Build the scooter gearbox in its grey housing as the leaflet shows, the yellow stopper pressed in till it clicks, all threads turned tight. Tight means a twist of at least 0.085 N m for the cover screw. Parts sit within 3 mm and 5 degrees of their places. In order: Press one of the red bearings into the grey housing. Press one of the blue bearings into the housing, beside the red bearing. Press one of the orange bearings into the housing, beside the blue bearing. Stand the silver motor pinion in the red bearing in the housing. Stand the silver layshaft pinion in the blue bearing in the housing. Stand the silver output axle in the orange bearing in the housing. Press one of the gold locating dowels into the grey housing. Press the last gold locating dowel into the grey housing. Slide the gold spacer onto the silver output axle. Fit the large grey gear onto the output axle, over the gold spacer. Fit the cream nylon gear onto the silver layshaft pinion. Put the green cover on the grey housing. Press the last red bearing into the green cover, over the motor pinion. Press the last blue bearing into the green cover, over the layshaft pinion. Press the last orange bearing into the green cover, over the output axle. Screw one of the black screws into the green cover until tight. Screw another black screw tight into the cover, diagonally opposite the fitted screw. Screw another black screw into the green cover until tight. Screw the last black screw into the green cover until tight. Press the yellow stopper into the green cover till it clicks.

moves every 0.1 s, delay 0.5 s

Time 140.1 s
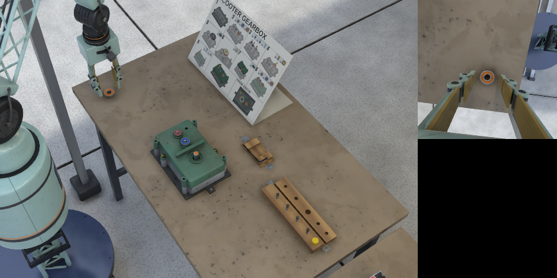C553 R405872595500600500416501445061e400670587

hold
hold
hold
R500500500500500500460
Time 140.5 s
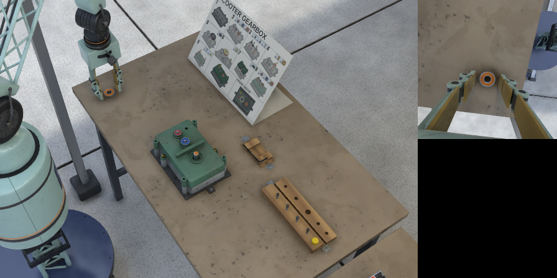C553 R405878595500600500416500445061e403675592

R500500500500500500460
R500500500500500500460
R500500500500500500460
R500500500500500500460
R500500500500500500490
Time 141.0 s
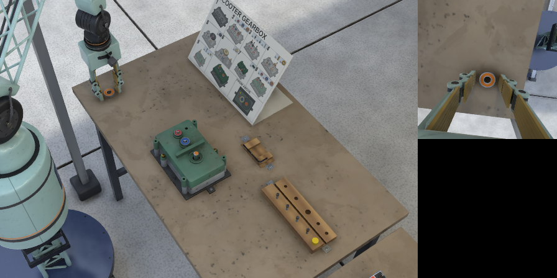C553 R405878595500600500416500445061e403676593

R500500500500500500490
R500500500500500500490
hold
hold
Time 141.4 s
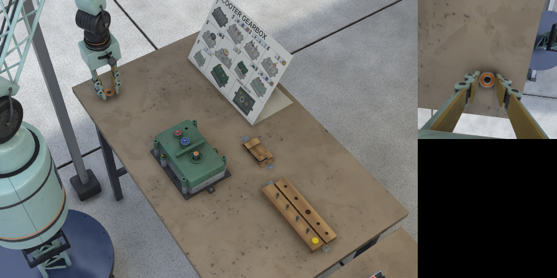C553 R405878595500600500416500445039e403676593

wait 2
R501488500
R504475499
R514464494
R528463490
R540470485
R547480482
R551488478
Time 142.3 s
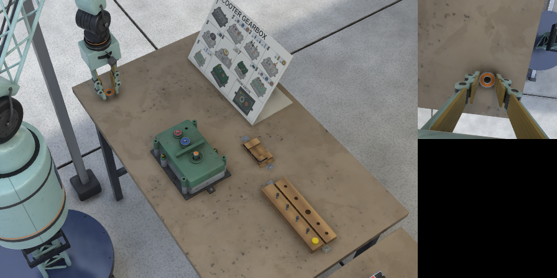C553 R405877595500600500416500445038e403674591

R549490472
R547491468
R543492463
R540492460
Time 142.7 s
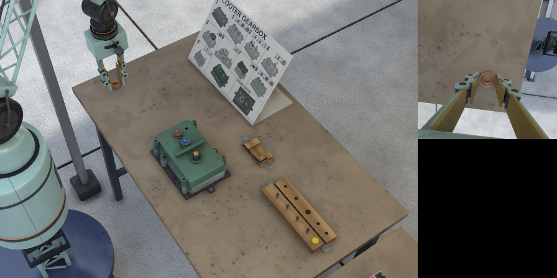C553 R415862591500600501417500445038e403662574

R538492458
R535492456
R534491454
R532491453
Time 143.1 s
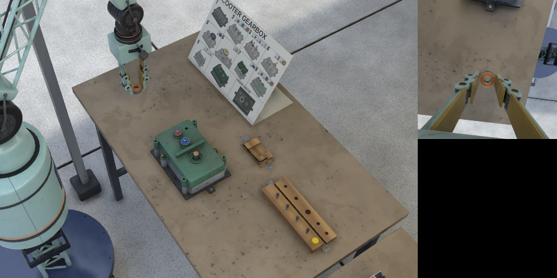C553 R435857581498600502417500445038e415659559

R531491453
R531492453
R531492453
R530492452
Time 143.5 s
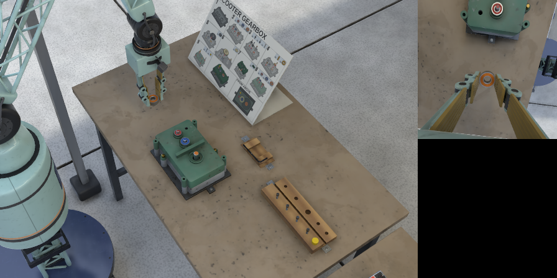C553 R451854563499600502417500445038e423656543

R530492452
R531492453
R530493454
R528498457
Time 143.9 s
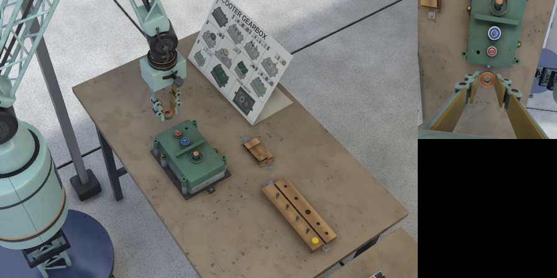C553 R465850544499600502417501445038e428654527

R524503462
R517507475
R508509487
R503507496
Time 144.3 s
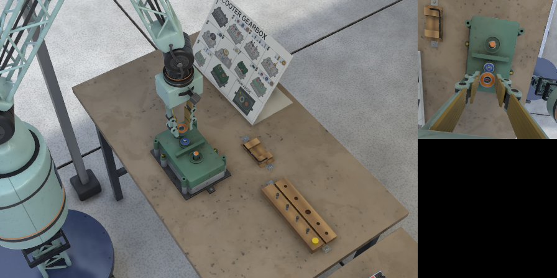C553 R478846524499600502417501445038e432654512

hold
hold
R500505500
R500510499
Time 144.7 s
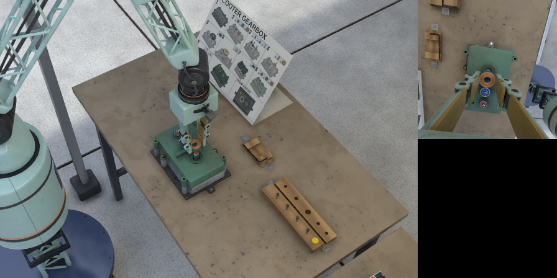C553 R488846509499600502416500445038e436656502

R500512499
R500511500
R500513500
R500517500
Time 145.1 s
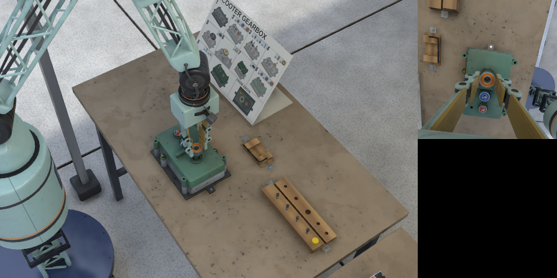C553 R488848508500600500417500445038e438657502

R500520500
R499520500
R499514500
hold
